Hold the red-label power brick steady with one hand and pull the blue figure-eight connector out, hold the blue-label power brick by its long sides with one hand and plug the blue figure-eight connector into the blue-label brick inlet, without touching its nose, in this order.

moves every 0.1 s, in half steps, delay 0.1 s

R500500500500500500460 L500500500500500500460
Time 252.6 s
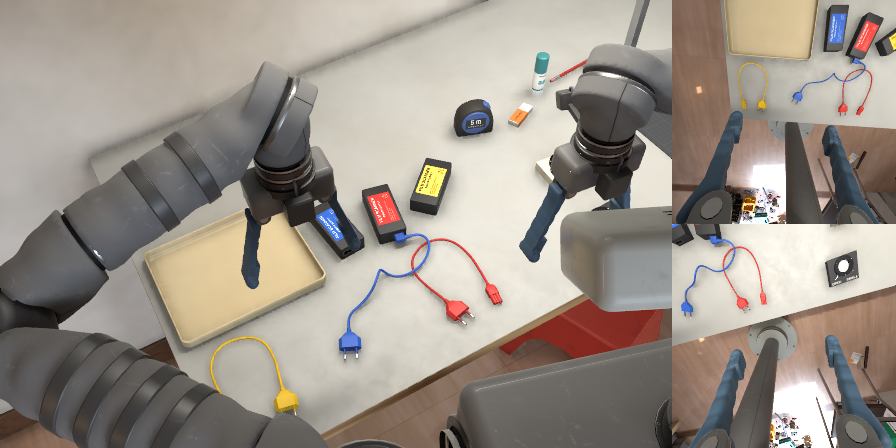C550 R566695400500600500593500537124e649637402 L475686389500600500593500537124e412636335

R495502503499502504460 L506508513502500500460
R489504506500506512460 L515520533504502501460
R480506511499512522460 L526536556506504503460
R473508516498516528460 L535550576508504503464
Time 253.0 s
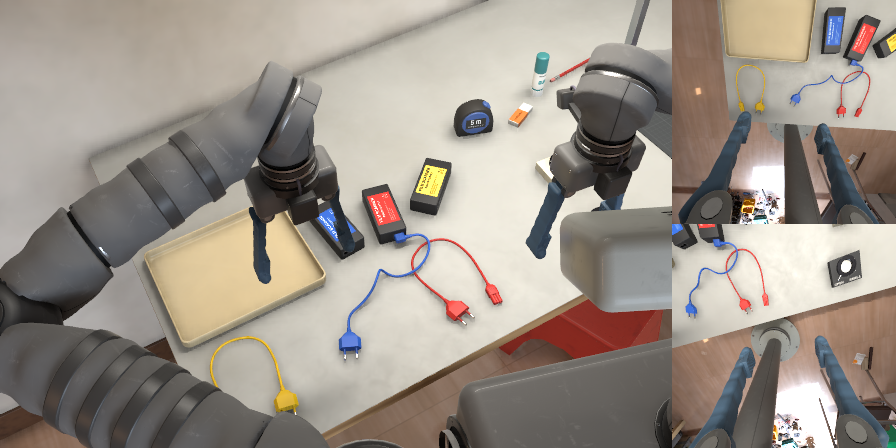C550 R564696401496600500594503535081e649638402 L476688392500600501593500537087e413636337

R467510519499520534460 L541558589510504503500
R463512521498522538467 L546564598512506504500
R463512521498522540500 L547566604514506504500
R462510523498522542500 L549568606514506504500
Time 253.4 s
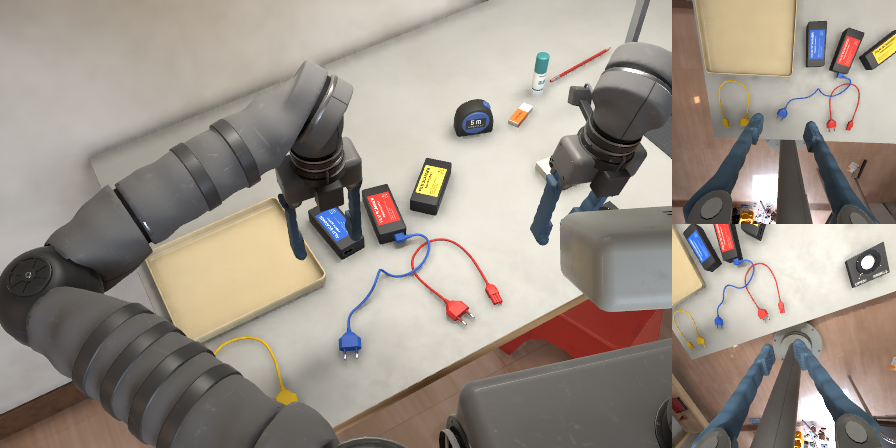C550 R559697404477597500595522524030e655647400 L483697407498600506594500534065e419639348

R462510523500522542500 L549568606514506504500
R462510523500524542500 L549570606514506504500
R462510523500524542500 L547570604516506504500
R462510523498522542500 L546574602516506502500e563550554
